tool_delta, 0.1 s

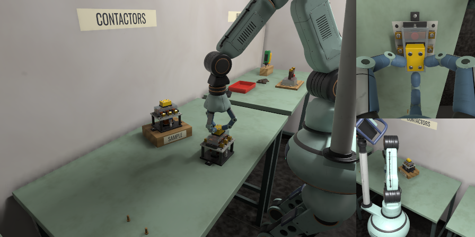R 137 388 760, 4 100 4, 39 2 -92, 30, tips 0 -26 132, 22 12 132, -17 10 131. Base. Camera 512, -1 41 91, 100 3 0

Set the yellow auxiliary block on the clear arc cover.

R500500504500500500497t500502499i498497499m500500500
